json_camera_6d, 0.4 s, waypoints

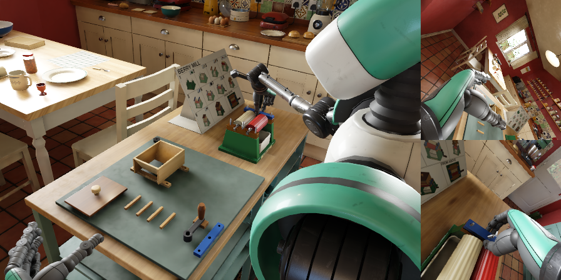R 203 -121 1365, -4 86 51, 51 -42 75, 17, tips 15 31 124, 23 63 125, 6 63 125, -10 43 56, -22 42 51. L -235 153 522, 23 -56 79, 97 7 -23, 96, tips 15 12 123, 21 -106 124, 4 -106 125, -13 -107 122, -28 -104 102. Base. Camera 738, 5 -85 -52
{"right": {"position": [0.203, -0.121, 1.365], "rotation": [-0.857, -0.292, 0.424, 0.513, -0.422, 0.747], "gripper": 0.017, "thumb": [0.015, 0.031, 0.124], "index": [0.023, 0.063, 0.125], "middle": [0.006, 0.063, 0.125], "ring": [-0.010, 0.043, 0.056], "little": [-0.022, 0.042, 0.051]}, "left": {"position": [-0.235, 0.153, 0.522], "rotation": [-0.078, -0.823, -0.563, 0.970, 0.067, -0.232], "gripper": 0.096, "thumb": [0.015, 0.012, 0.123], "index": [0.021, -0.106, 0.124], "middle": [0.004, -0.106, 0.125], "ring": [-0.013, -0.107, 0.122], "little": [-0.028, -0.104, 0.102]}, "base": [0.000, 0.000, 0.000]}

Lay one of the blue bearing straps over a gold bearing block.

{"right": {"position": [0.203, -0.119, 1.365], "rotation": [-0.858, -0.290, 0.424, 0.512, -0.423, 0.747], "gripper": 0.022, "thumb": [0.015, 0.027, 0.124], "index": [0.024, 0.066, 0.125], "middle": [0.007, 0.066, 0.125], "ring": [-0.011, 0.043, 0.056], "little": [-0.022, 0.042, 0.051]}, "left": {"position": [-0.235, 0.153, 0.521], "rotation": [-0.078, -0.823, -0.563, 0.970, 0.066, -0.232], "gripper": 0.096, "thumb": [0.015, 0.012, 0.123], "index": [0.021, -0.106, 0.124], "middle": [0.004, -0.106, 0.125], "ring": [-0.013, -0.107, 0.122], "little": [-0.028, -0.104, 0.102]}, "base": [0.000, 0.000, 0.000]}
